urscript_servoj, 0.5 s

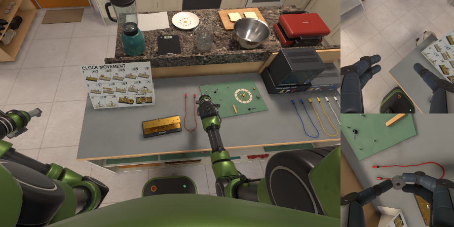R joints -2 -5 90 -20 -27 -154, 563 -224 127, 33 -2 -94, -93 17 -33, 15, tips 0 -16 129, 12 16 130, -12 15 130. L joints 59 3 132 49 -106 91, 388 536 415, 39 38 -84, 70 -71 0, 67, tips 0 43 145, 12 -41 147, -12 -41 147. Torso joints 817. Base. Camera 95 -3 1002, 44 -3 -90, -7 -100 0
servoj([-0.0373, -0.0886, 1.5698, -0.3527, -0.4756, -2.6831]) # right
rq_move(225) # right
set_thumb([0.000, -0.016, 0.129]) # right
set_index([0.012, 0.016, 0.130]) # right
set_middle([-0.012, 0.015, 0.130]) # right
servoj([1.0232, 0.0544, 2.3039, 0.8560, -1.8514, 1.5847]) # left
rq_move(120) # left
set_thumb([0.000, 0.043, 0.145]) # left
set_index([0.012, -0.041, 0.147]) # left
set_middle([-0.012, -0.041, 0.147]) # left
set_torso([0.817])
set_base([0.000, 0.000, 0.0000])

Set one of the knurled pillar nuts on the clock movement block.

servoj([-0.3179, -0.0336, 1.5243, -0.2768, -0.7221, -2.7516]) # right
rq_move(255) # right
set_thumb([0.000, -0.011, 0.126]) # right
set_index([0.012, 0.013, 0.128]) # right
set_middle([-0.012, 0.010, 0.128]) # right
rq_move(121) # left
set_thumb([0.000, 0.042, 0.145]) # left
set_index([0.012, -0.041, 0.146]) # left
set_middle([-0.012, -0.041, 0.146]) # left
set_base([0.000, 0.000, 0.0001])
